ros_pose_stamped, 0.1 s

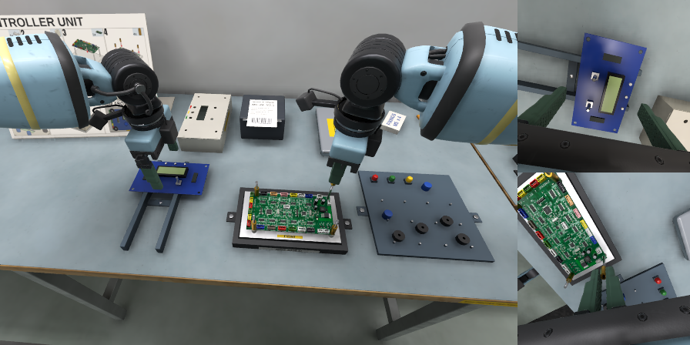R 516 -120 917, 0 0 -100, 96 -29 0, 8. L 562 241 867, -1 0 -100, 100 -1 -1, 105. Base. Head 4 50. Camera 197 5 1291, 64 5 -77, 7 -100 0
right_pose: {position: {x: 0.5155, y: -0.1202, z: 0.9171}, orientation: {x: 0.802, y: 0.598, z: -0.002, w: 0.001}}
right_gripper: {position: 0.0084}
left_pose: {position: {x: 0.5620, y: 0.2410, z: 0.8672}, orientation: {x: -0.709, y: -0.705, z: 0.001, w: 0.004}}
left_gripper: {position: 0.1053}
base: {forward: 0.0000, left: 0.0000, turn_left: 0.000}
head: {pan: 0.071, tilt: 0.871}

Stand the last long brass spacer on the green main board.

right_pose: {position: {x: 0.5164, y: -0.1202, z: 0.9111}, orientation: {x: 0.802, y: 0.598, z: 0.002, w: 0.004}}
right_gripper: {position: 0.0000}
base: {forward: 0.0000, left: 0.0001, turn_left: 0.000}
